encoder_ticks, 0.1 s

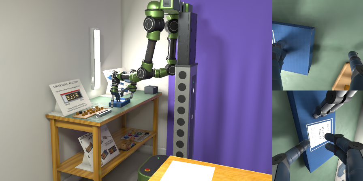R joints -34 -6 97 1 -93 30, 449 -25 72, 62 4 -78, 78 6 62, 30, tips 0 -24 145, 12 23 147, -12 23 147. L joints -21 7 79 -29 -101 -64, 472 105 41, 1 -14 -99, -11 98 -14, 126, tips 0 75 146, 12 -74 147, -12 -74 146. Torso joints 718. Base. Camera -692 2249 618, 40 -90 -19, -91 -41 1
1665,1981,3151,2056,995,2386,30,0,-24,145,12,23,147,-12,23,147,1804,2130,2947,1722,901,1317,126,0,75,146,12,-74,147,-12,-74,146,718,0,0,2048

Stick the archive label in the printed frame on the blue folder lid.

1665,1983,3136,2058,1009,2384,30,0,-25,146,12,23,147,-12,23,146,1804,2133,2929,1723,914,1324,126,0,74,146,12,-73,147,-12,-74,147,718,0,0,2048
